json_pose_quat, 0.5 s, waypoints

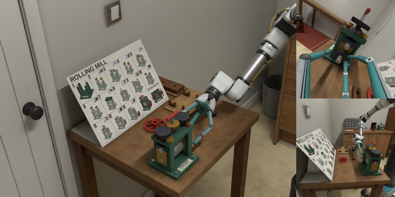R 471 -41 61, 35 88 -33, 93 -37 0, 40, tips 0 -57 200, 10 6 199, -10 5 199. Base. Camera 198 1083 972, 28 -79 -54, -95 -30 -6
{"arm": {"position": [0.471, -0.041, 0.061], "rotation": [0.326, -0.673, -0.459, -0.479], "gripper": 0.040, "thumb": [0.000, -0.057, 0.200], "index": [0.010, 0.006, 0.199], "middle": [-0.010, 0.005, 0.199]}, "base": [0.000, 0.000, 0.000]}

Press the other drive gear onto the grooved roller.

{"arm": {"position": [0.454, -0.089, 0.073], "rotation": [0.286, -0.657, -0.502, -0.484], "gripper": 0.039, "index": [0.009, 0.006, 0.199], "middle": [-0.010, 0.006, 0.199]}}
